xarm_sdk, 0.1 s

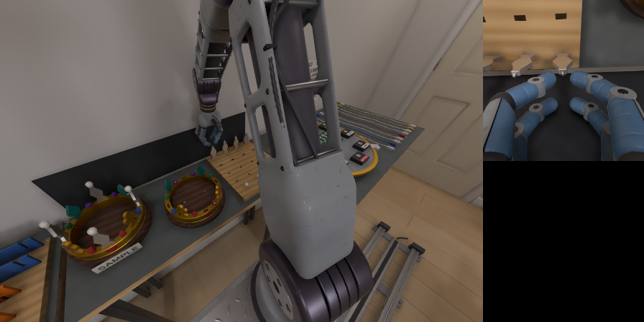R 862 -116 96, 15 0 -99, 1 100 0, 16, tips 18 -16 147, 18 16 147, -18 16 147, -18 -16 147. Camera 301 138 487, 60 -46 -65, -61 -79 0
arm.set_servo_cartesian([861.8, -115.6, 95.6, 179.7, 8.9, 179.4])
arm.set_gripper_position(108)
arm.move_thumb(18.4, -15.9, 146.6)
arm.move_index(18.4, 16.0, 146.5)
arm.move_middle(-18.4, 15.6, 146.7)
arm.move_ring(-18.4, -15.8, 146.5)

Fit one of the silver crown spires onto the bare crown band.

arm.set_servo_cartesian([863.5, -115.7, 78.8, 180.0, 9.2, 180.1])
arm.set_gripper_position(109)
arm.move_index(18.4, 16.6, 146.5)
arm.move_middle(-18.4, 15.9, 146.8)
arm.move_ring(-18.4, -15.5, 146.9)
